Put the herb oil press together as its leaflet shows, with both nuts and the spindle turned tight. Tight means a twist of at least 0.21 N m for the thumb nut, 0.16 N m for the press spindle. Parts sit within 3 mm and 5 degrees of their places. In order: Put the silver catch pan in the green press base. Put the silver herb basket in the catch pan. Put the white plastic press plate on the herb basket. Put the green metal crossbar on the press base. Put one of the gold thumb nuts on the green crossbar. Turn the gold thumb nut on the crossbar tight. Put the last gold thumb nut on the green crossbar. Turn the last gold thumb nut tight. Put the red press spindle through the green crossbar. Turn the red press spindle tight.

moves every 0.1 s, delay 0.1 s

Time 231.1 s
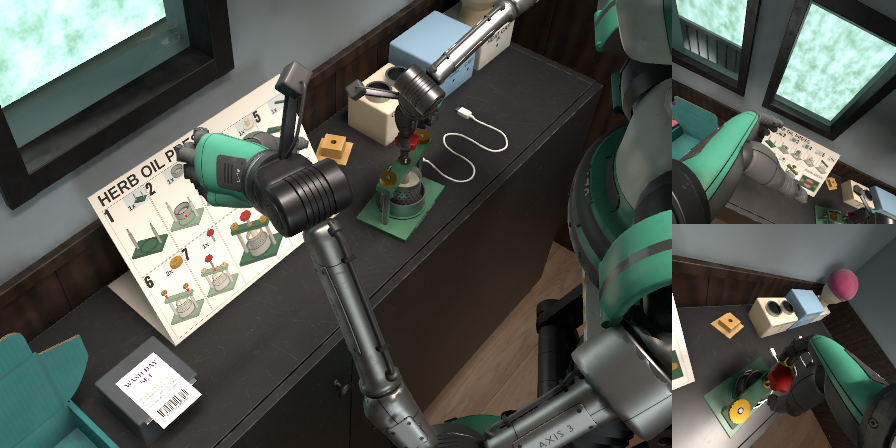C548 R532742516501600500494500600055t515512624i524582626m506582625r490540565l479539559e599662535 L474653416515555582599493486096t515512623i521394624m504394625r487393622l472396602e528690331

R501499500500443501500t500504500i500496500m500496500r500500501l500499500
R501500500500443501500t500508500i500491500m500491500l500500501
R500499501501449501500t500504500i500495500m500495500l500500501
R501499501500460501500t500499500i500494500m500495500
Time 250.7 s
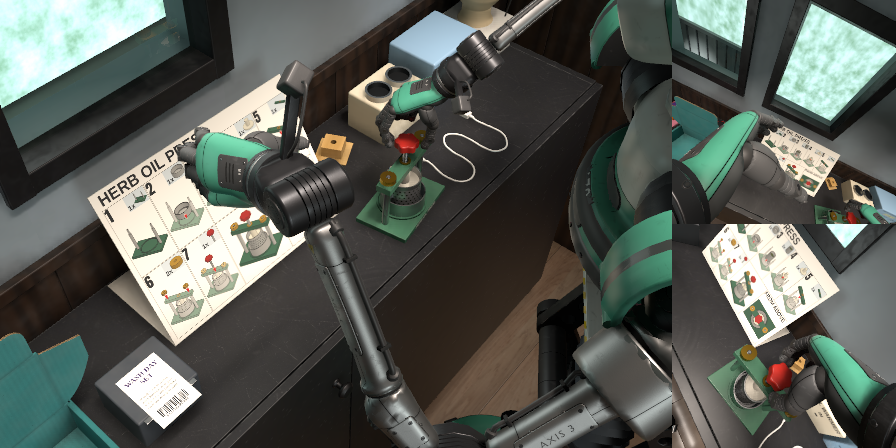C548 R533744516501600500400501510044t515517624i524576626m506576625r490540566l479539560e623647534 L474652416515555582599494486096t515512623i521394624m504394625r487393622l472396602e528690331

R499499501500474500500t500503500i500495499m500495500
R500499501500476500500t500503500i500499499m500495500
R500499501500479501500t500504500
R500499500500492501500t500503499i500496499m500499499r500500499
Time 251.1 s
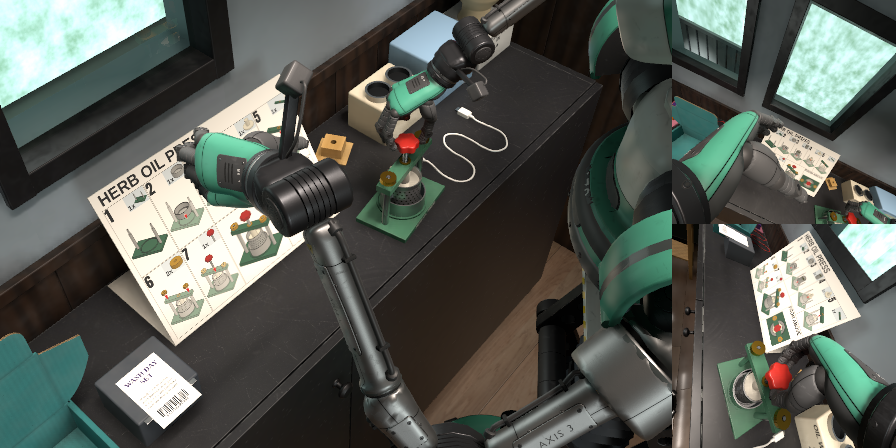C548 R533744517501600500403501476039t515520624i524575625m506572626r490540566l479539560e622645535 L474653416515555582599494486096t515512623i521394624m504394625r487393622l472396602e528690331

R501500499500507500500t500507499i499493499m500497499r500500497l500500498
R501500499500518500500i499493499l500500497
R501500499500523500500t501508499i499493499m500496499r500500497
R501500499500526500500t502508499i499493499m500495499r500500497l501500497
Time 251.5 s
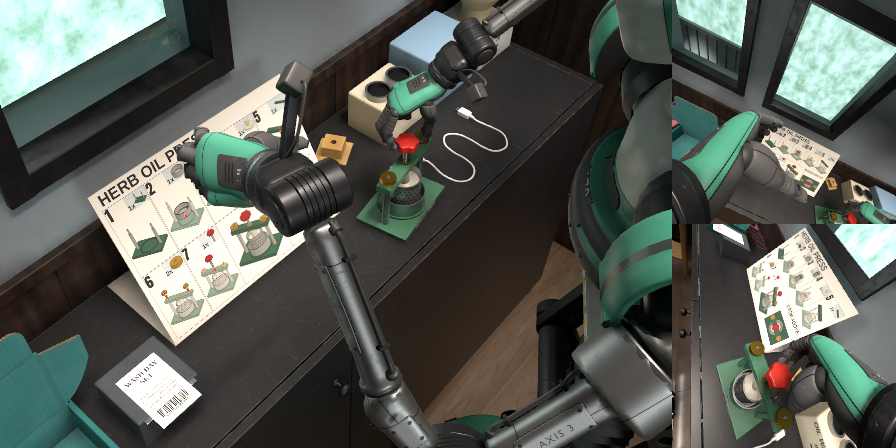C548 R533744516500600500400500495037t514521624i524573625m506572625r490540563l479539557e623646535 L474652416515555582599494486096t515512623i521394624m504394625r487393622l472396602e528690331

R500500499500526500500t503509498r500500497
R500500499500528500500t503510498i499492499m500495498r500500497l500500498
R500500499500538500500t503512498i499492499m500494498r500500497l500500498
R500500498500550500500m500495498l500500498
